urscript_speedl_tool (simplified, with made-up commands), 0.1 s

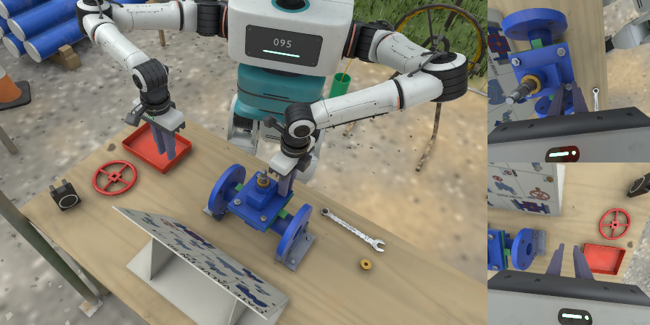R -194 750 637, 0 100 0, -81 0 59, 24. L 135 793 551, 0 100 0, 63 0 78, 16. Base. Camera 962, 2 78 63, 100 -3 0

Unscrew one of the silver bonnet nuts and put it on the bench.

right: speedl(in_tool([0.000, 0.000, 0.000, 0.00, 0.00, 0.00]), a=5)
right: rq_move(208)
left: speedl(in_tool([0.003, 0.003, -0.011, 0.00, 0.00, 0.00]), a=5)
left: rq_move(255)
set_base([0.000, 0.000, 0.00])
